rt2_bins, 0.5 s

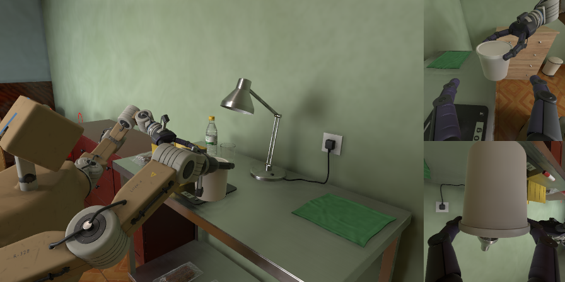R 485 218 210, 16 93 -33, -98 17 1, 111, tips 0 -64 147, 0 64 147. L 383 310 205, 71 -60 -36, -65 -76 0, 126, tips 0 75 146, 0 -74 147. Camera 545 -652 535, -6 96 -28, 100 7 1

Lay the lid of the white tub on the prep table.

0 114 136 132 128 127 140 60 128 128 128 128 128 128 128 127 127 128 128 128 0 128 128 128 128 128 128
